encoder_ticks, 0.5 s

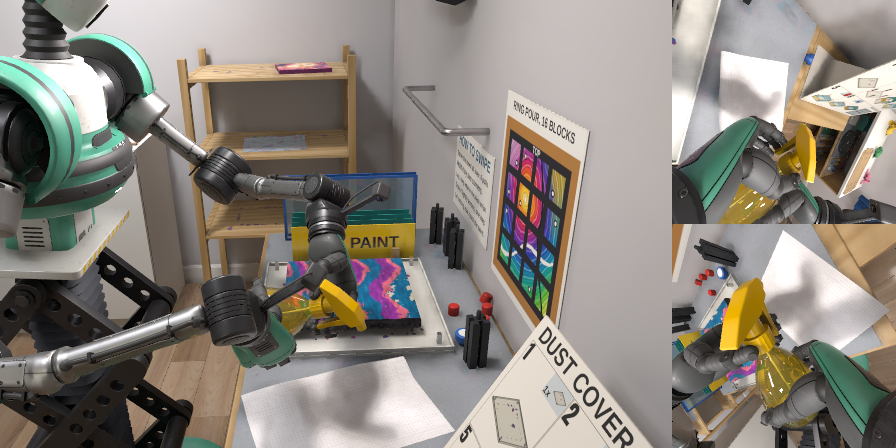R joints -5 36 14 113 85 -93 82, 373 -218 168, -13 98 -15, 38 -9 -92, 78, tips 18 -1 126, 20 92 127, 4 93 126, -13 94 122, -28 91 108. L joints 51 -2 -54 72 71 -62 104, 451 -256 193, -35 -93 -8, -40 7 91, 43, tips 17 -19 124, 20 -76 125, 4 -77 124, -12 -73 122, -27 -75 109. Torso joints 286. Base. Camera 443 -943 613, 4 92 -39, 100 -5 -2
1995,2453,2211,3332,3018,992,2976,78,18,-1,126,20,92,127,4,93,126,-13,94,122,-28,91,108,2626,2029,1429,2869,2853,1340,3234,43,17,-19,124,20,-76,125,4,-77,124,-12,-73,122,-27,-75,109,286,0,0,2048

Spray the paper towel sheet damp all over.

1873,2481,2317,3391,3066,931,2900,64,11,33,126,20,77,128,5,73,123,-11,84,122,-28,92,108,2527,2061,1383,3042,2707,1410,3418,43,18,-15,124,20,-80,125,4,-81,124,-13,-80,122,-27,-82,109,286,0,0,2048
